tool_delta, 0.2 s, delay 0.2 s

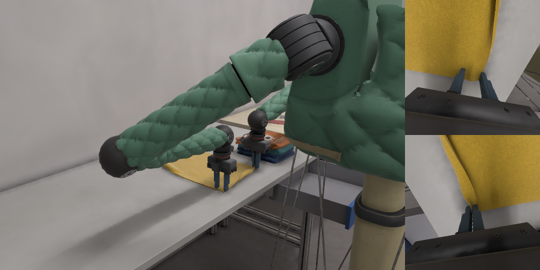R 240 651 1583, 0 100 0, -77 0 64, 4. L 77 657 1377, 1 100 0, 76 0 -65, 33. Base. Camera 1473, 0 31 95, 100 0 0

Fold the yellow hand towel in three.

R500500501500500500499 L500493502500501500486 B500500500
